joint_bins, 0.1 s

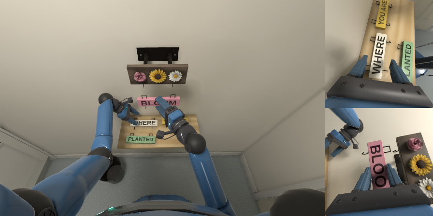R joints -25 -12 137 18 -36 76, 485 13 1212, 82 57 0, 0 0 100, 44. L joints 9 27 69 37 -100 87, 591 167 935, 1 -60 -80, -100 -2 0, 64. Torso joints 761. Base. Head 0 53. Camera 105 0 1679, 61 0 -80, 0 -100 0

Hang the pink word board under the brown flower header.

129 131 129 128 125 127 93 128 128 128 128 128 128 173 128 128 128 128 128 128
